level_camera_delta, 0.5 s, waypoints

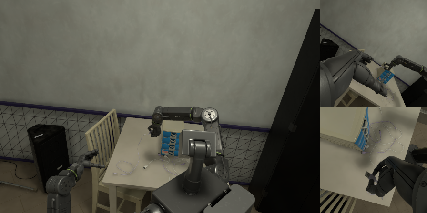R 6 815 1199, -62 65 44, 63 75 -21, 5, tips 15 25 91, 16 48 91, 5 37 54, -9 35 48, -18 35 44. L -212 674 761, 85 18 50, 49 8 -87, 81, tips 13 10 103, 18 -89 104, 3 -90 105, -11 -90 102, -24 -88 86. Camera 1061, 4 46 89, 100 -8 0

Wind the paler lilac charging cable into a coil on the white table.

R386564570553408497495t500503499i501495497m500499501r500500500l500500500 L500500500500500500500t500500500i500500500m500500500
